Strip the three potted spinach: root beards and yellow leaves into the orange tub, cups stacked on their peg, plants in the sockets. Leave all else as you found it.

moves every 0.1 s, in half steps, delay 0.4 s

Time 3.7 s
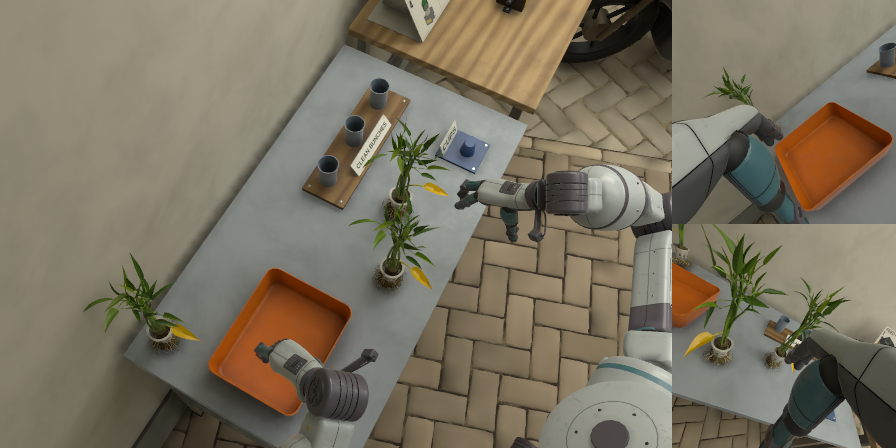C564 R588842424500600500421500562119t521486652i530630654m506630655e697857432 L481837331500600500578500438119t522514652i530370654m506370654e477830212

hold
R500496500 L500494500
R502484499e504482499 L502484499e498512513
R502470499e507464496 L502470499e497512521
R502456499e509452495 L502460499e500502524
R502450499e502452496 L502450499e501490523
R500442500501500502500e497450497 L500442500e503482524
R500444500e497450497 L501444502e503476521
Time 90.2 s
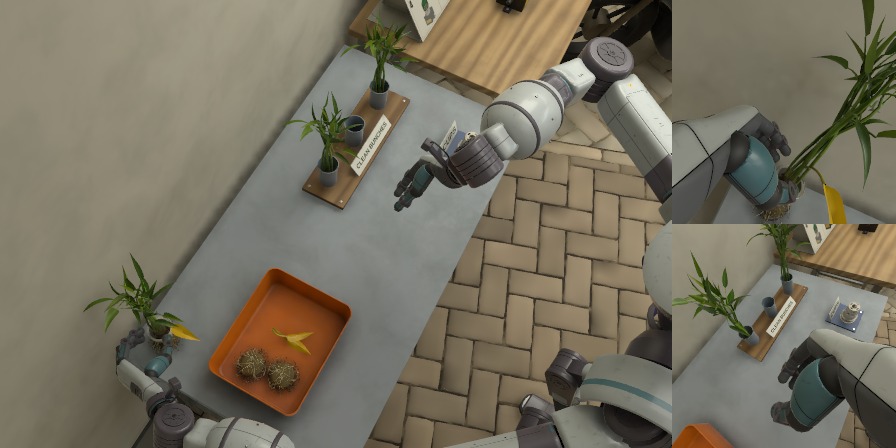C564 R538837435442574466518552583032t521532653i530584654m506584655e650801499 L395873362510547587599500488041t521472653i533411654m509410654e524843277

R500502500 Lt500496500
Lt500502500i500504501m500504501
Li500504501m500504501
Li500505500m500504500
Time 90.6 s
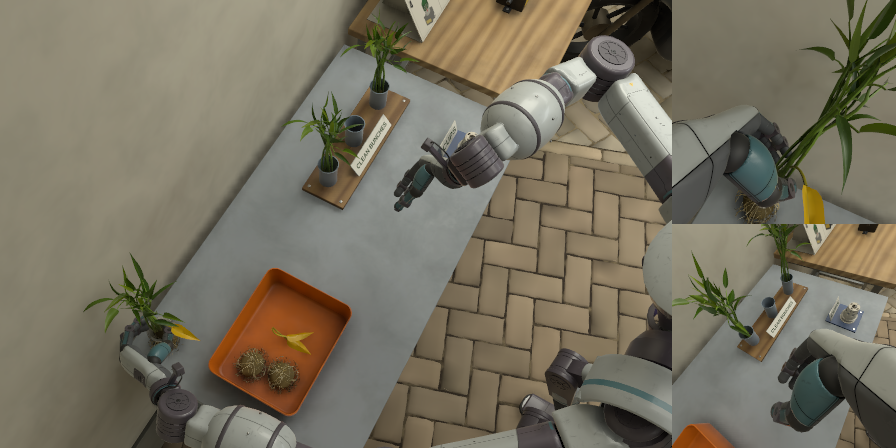C564 R538836435442574466518552583032t521532653i530584654m506584655e651800499 L396873366510547587599500488032t522467653i533415654m509414654e524843279

Li500507500m500502500
Li500507500m501500500
Li500503500
Lt501487498i499505498m500506498
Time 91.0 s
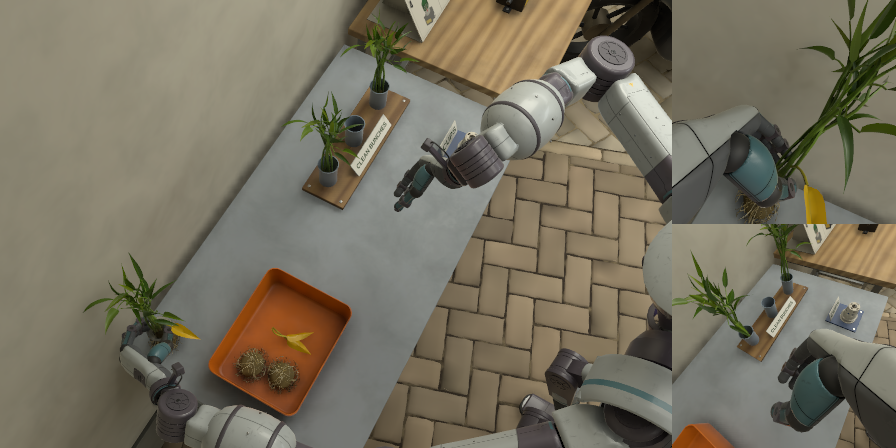C564 R538837435442574466518552583032t521532653i530584654m506584655e651800499 L396873366510547587599500488028t522468653i533420655m509419655e524842279

L500498500t502474493i498510495m499512495
R496500497 L500486500t503466489i498515494m499515494
R489498492498504501500 L504466498502498499500
R471492476492510502500 L513444496502496499500t503468489i498516494m499514494
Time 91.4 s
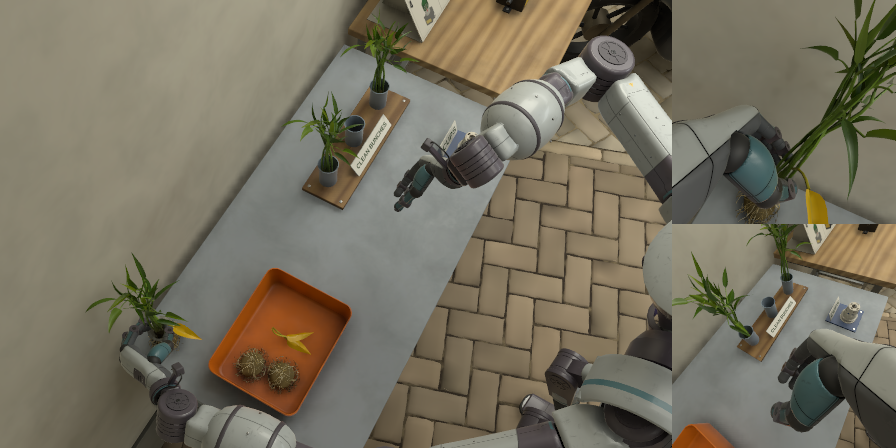C564 R538837435442574466518552583032t521532653i530584654m506584655e651800499 L396873366510547587599500488026t522469653i534425655m509420655e523842279

R450486460487516504500 L529432491500494496500
R430480443482520504500 L549426487498490492500
R420478436480522505500 L566426486498484487500e522436380
R419478435481522507500 L574436493501480484500e524426388
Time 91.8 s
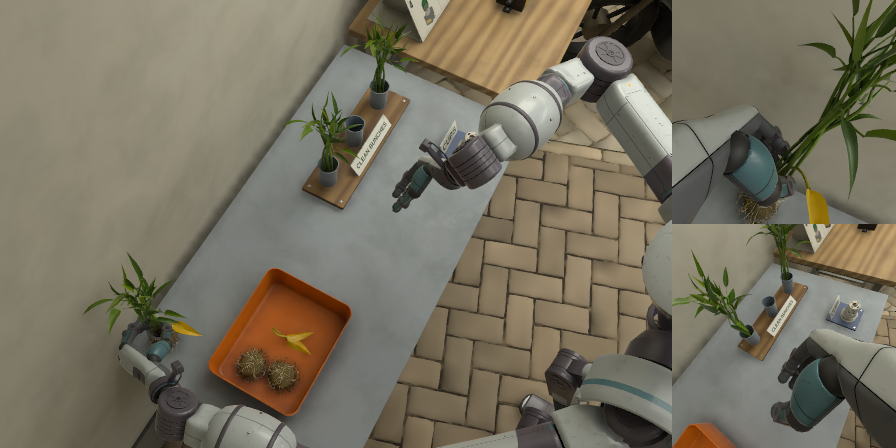C564 R536836434441573466519553582032t521532653i530584654m506584655e649800498 L396869367510547588599500489020t522465653i534426654m509423654e524842277

R423478437483520506500 L574446497502478481500
R424482439483518506500 L568460507503478479500
R419480439483518506500 L560466513502476477500
R418480435483520506500e425492436 L553480521503474474500
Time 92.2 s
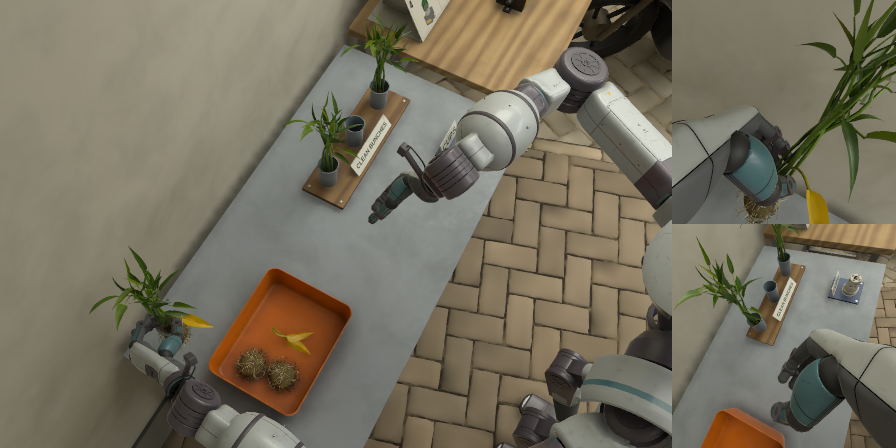C564 R521832422434567466528564572032t521532653i530584654m506584655e635801491 L407854364505548588600493498020t521465653i534426654m509423654e527833258

R417478434485520505500 L546484522505472473500
R419476433485520505500 L541492525507472472500
R419478433483518506500 L538498528507472474500
R419478433483518506500 L540502527507472474500
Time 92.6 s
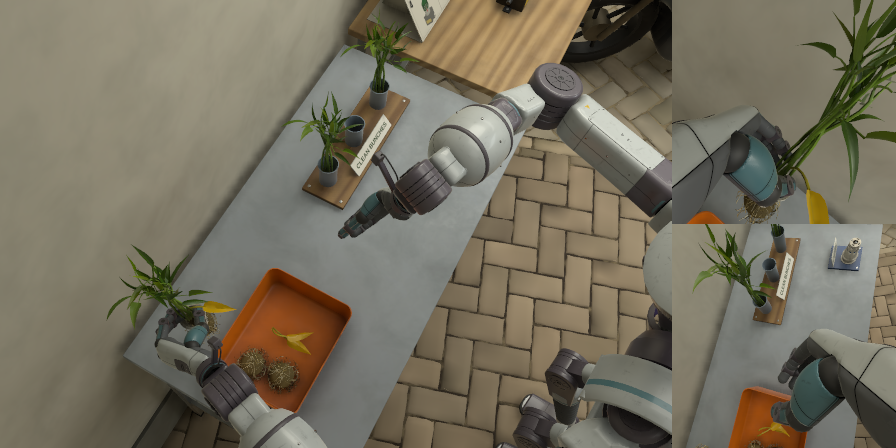C564 R505828410427561467535573559032t522532653i530584654m506584655e619802480 L421847366497546589597479515020t521465653i534426654m509423654e531822243

R419478435483520506500 L544504526507474474500
R426478438485518505500 L548500517508476476500
R434480446487516506500 L552498506507480479500
R451486459491512504500 L546496498506486484500
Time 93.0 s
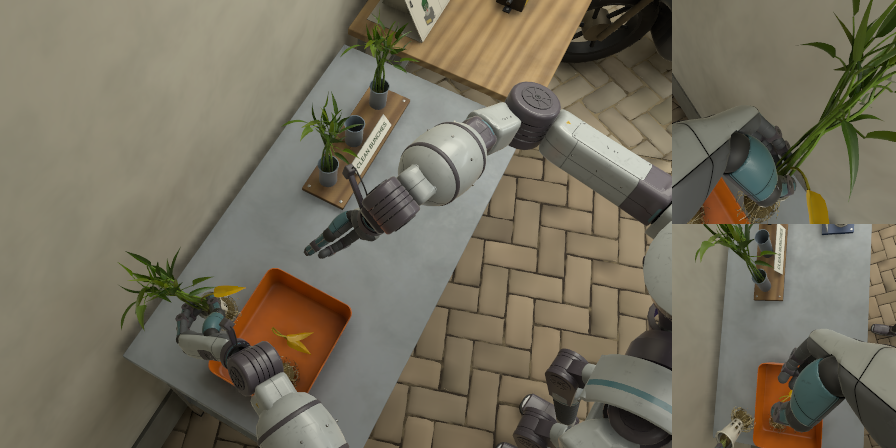C564 R487823396422555471540580545032t522532653i530584654m506584655e604800465 L429845371487544589586460532020t521465653i534426654m509423654e531821242

R467490474494508505500e483484470 L537496498504492489500
R483494488e495482489 L522498500502496495500
R493496499499502503500
R500500500
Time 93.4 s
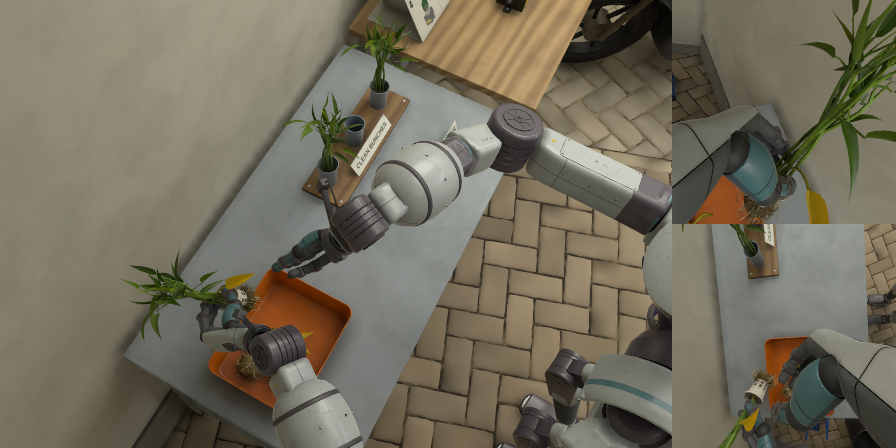C564 R472819384417550475542585531032t522532653i530584654m506584655e593798450 L438846374479542588572446543020t521465653i534426654m509423654e531821243

hold
hold
hold
R486504503498498501500e498488496 L502498499
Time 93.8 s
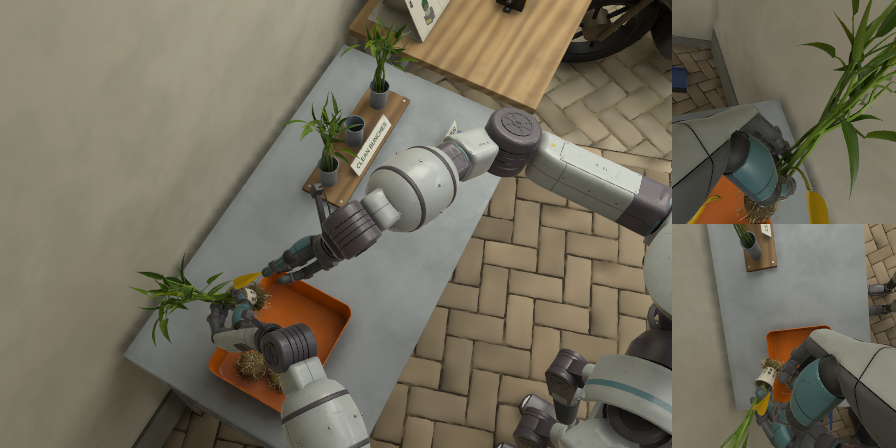C564 R469818382416548477542586528032t522532653i530584654m506584655e590796445 L442845374477541588569443544020t521465653i534426654m509423654e532821241

R468510502495496503500e500476496
R451516504493496503500e496466487
R445522500493494503500e492466479
R443520497495496503500e486468467
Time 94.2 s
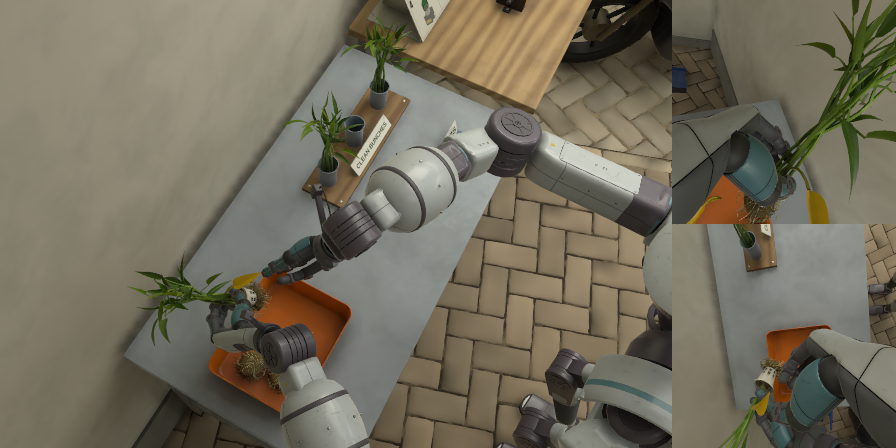C564 R469818381415548477541586528032t522532653i530584654m506584655e590796445 L442845373478541588569443544020t521465653i534426654m509423654e532821241

R449518491t500503500i500499500m500498500
R461512488t500506500i500496500m500495500
R472512489t500506500m500495500
R484506494t500505500i500496500m500495500
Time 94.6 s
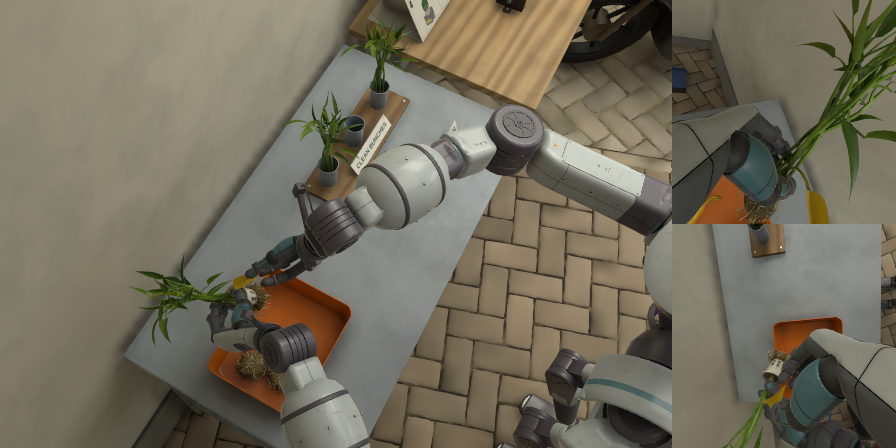C564 R458821382415545472538589526032t522532653i530584654m506584655e589790442 L442845374478541588569443544020t521465653i534426654m509423654e532821241

Rt500504500i500496500m500495500 Lt504468488
Rt500504500i500496500m500495500
Rt500504500i500496500m500495500
Rt500504500i500496500m500495500
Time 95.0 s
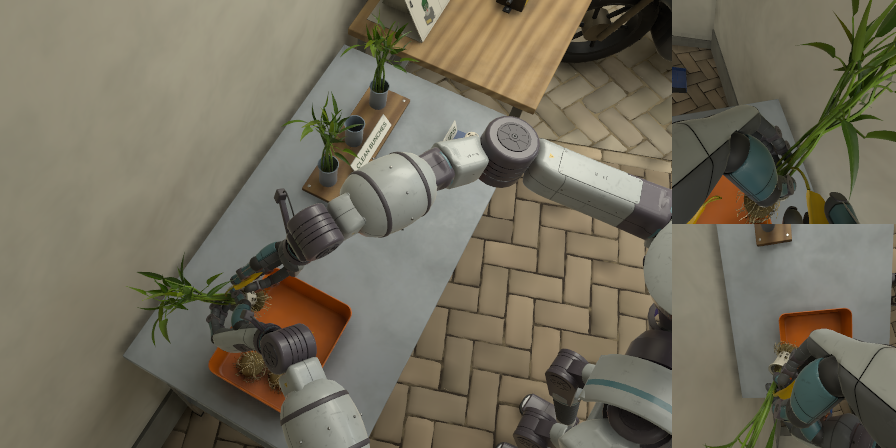C564 R451824380415545472538589525023t522537653i530581654m506580655e586789435 L442845373478541588569443544020t521465653i534426654m509423654e532821241

Rt499504500i500496500m500495500
Rt499505500i500496500m500494500
Rt500505500i500496500m500494500
Rt500505500i500495500m500495500
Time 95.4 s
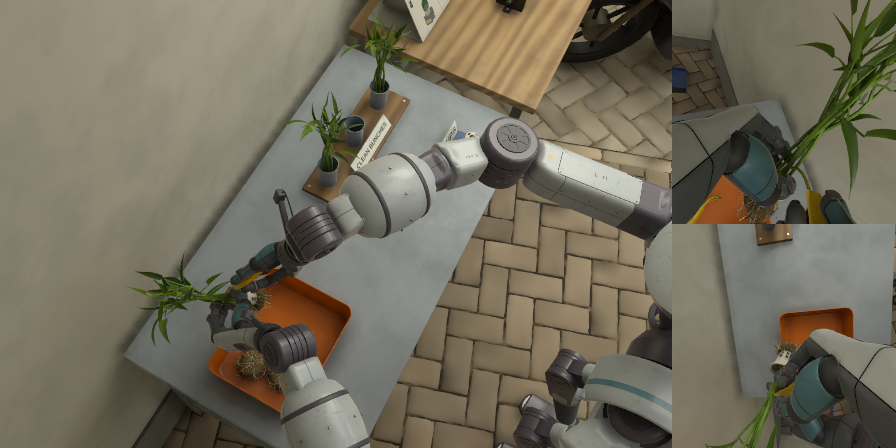C564 R451824380415544472538589525012t522542653i530576654m506574655e585789434 L442845374478541588569443544020t522464653i534426654m509423654e532821241

Rt500500499i500495500m500500499
Rt500504498i500499499m500498498
Rt501508497i500498498m500497498
Rt501509498m500496499
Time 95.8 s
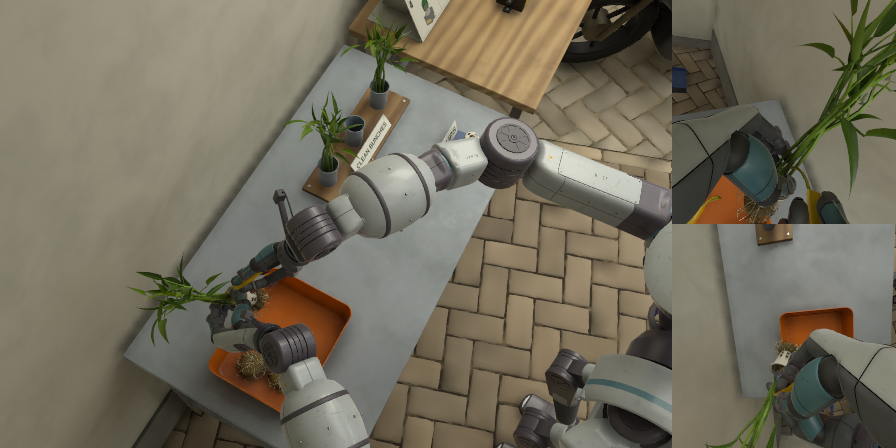C564 R451824380415544472538589525003t521546654i530571655m506568655e585789434 L442845373478541588569443544020t522464653i534426654m509423654e532821241

Ri500497499
hold
R503502501i500496499
R505506502
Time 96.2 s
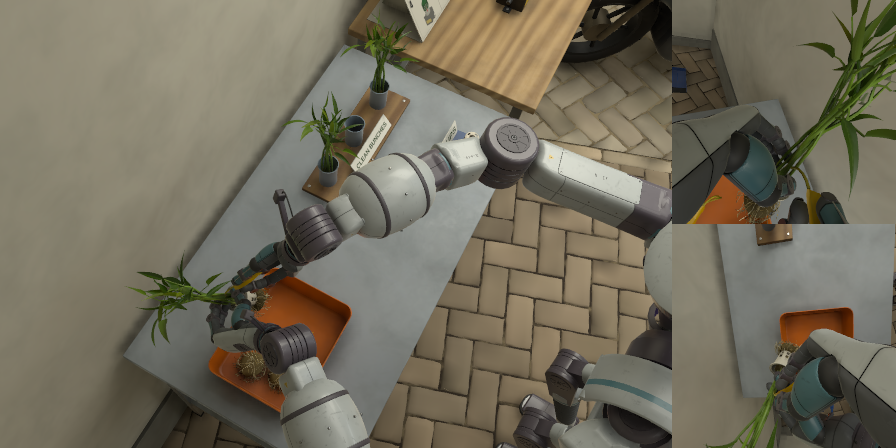C564 R451824380415544472538589525002t521547653i530570654m506567655e585789434 L442845373478541588569443544020t522464653i534426654m509423654e532821241

R506510504 L500498500502500499500
R506512504
R506510504
R509506505
R520498510 L500500500
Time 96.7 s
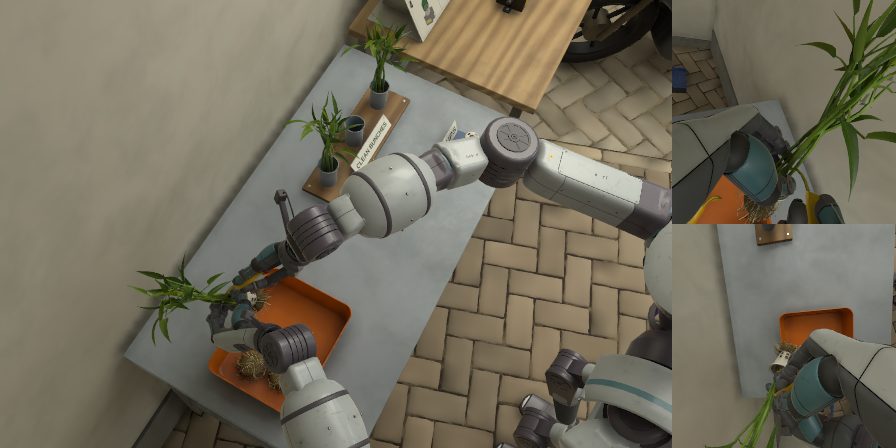C564 R451824380415544472538589525001t522547653i530570654m505567655e585789434 L442845373478541588569443544020t521464653i534426654m509423654e532821241

R535492512500498500500
R549502510504494500500
R555520504511488499500
R554550492519480498500
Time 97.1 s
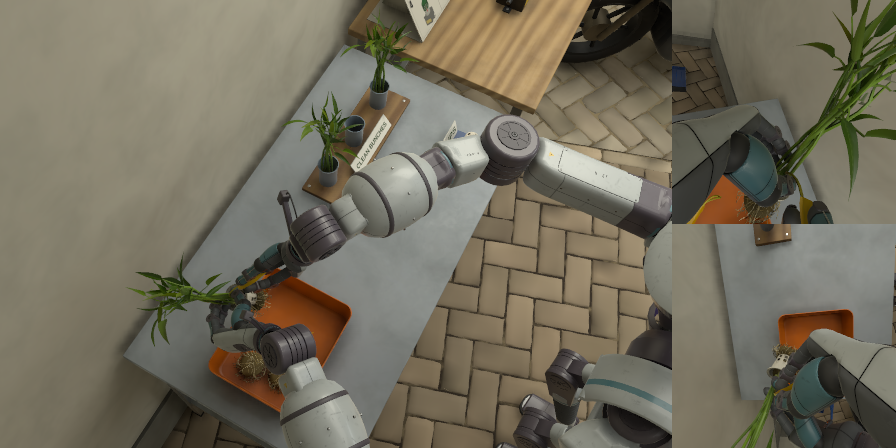C564 R453826381415544472538589525001t522548653i530570654m505567655e586790436 L442845373478541589569442544020t521464653i534426654m509423654e532821241

R546570484525474497500m501496498
R539586479530472497500t500508497i500495498
R532588478530474497500t500509497
R523590478531474496500
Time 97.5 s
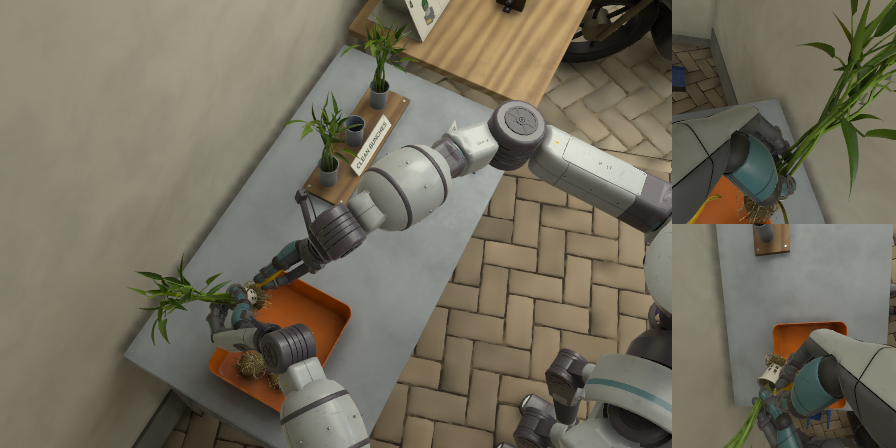C564 R463828382417546469536588532001t522548653i530570654m505567655e591790445 L442845374478541589569442544020t521464653i534426654m509423654e532821241

R516590479531476496500
R508590480534478497500e482546473
R502590481534478497500e480584468 Le499496498
R491592482536480496500e480608459
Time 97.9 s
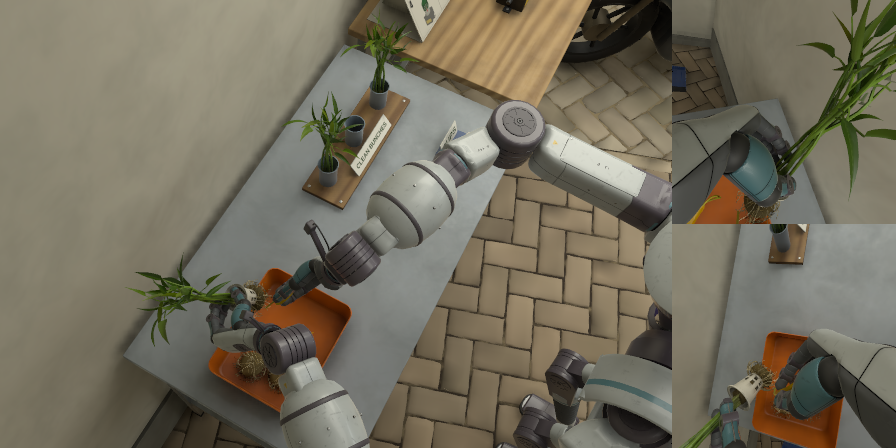C564 R471846378424554464530578555000t522548653i530570654m506567655e592793448 L442845374478541589569442544020t521464653i534426654m509423654e532821241

R483588488534484497500t500507498i499496499m500497499e483604451
R480584492531488496500t500502500i500499500m500499500e483582446
R479572499528490498500t500499500i500501500m500501500e487568451
R483556502521494497500e493548463
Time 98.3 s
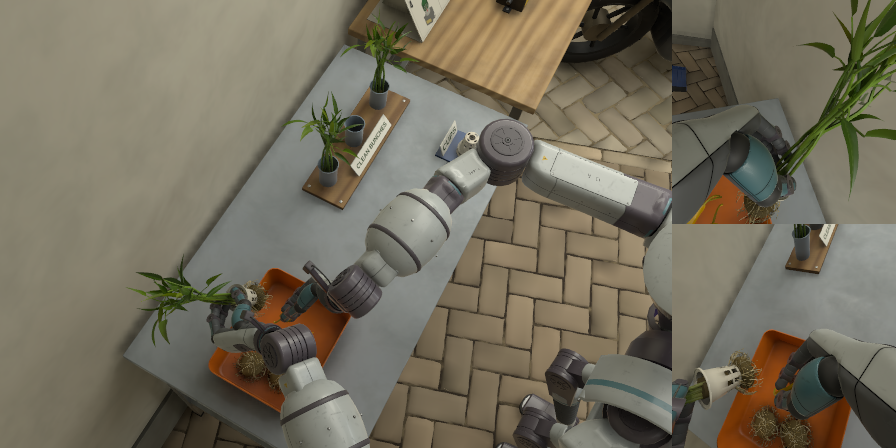C564 R472865374432565466520561576000t522548653i530570654m506567655e589803443 L442845374478541589569442544020t521464653i534426654m509423654e532821241

R487538504514496497500t500499500i500501500m500501500
R491518504t500499500i500501500m500501500
Rt500497500i500503500m500503500
Rt500493500i500508500m500510499
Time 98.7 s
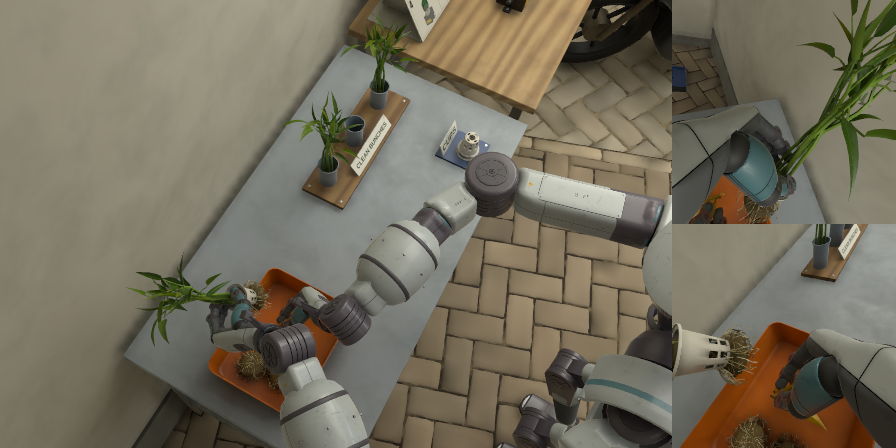C564 R469882373437574475514543589003t522547654i530571654m506568655e585820433 L442845374478541589569442544020t521464653i534426654m509423654e532820241

Rt500491500i500511500m500512499
Rt500489500i500512501m500512500
Rt500489500i500511500m500511500
Rt500488500i500511500m500511500
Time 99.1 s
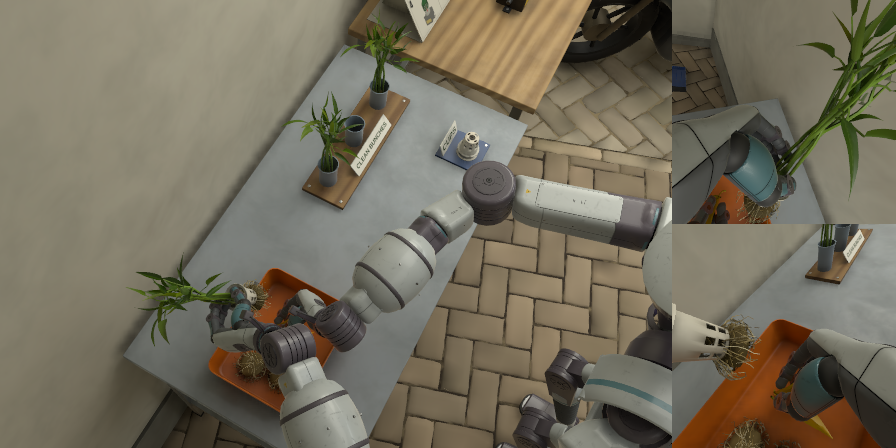C564 R467886374438575477514539591007t522544653i530573654m506570655e585823429 L442845374478541589569442544020t521464653i534426654m509423654e532820241

Rt500488500i500511500m500511500
Rt500488500i500511500m500511500
hold
Ri500503500
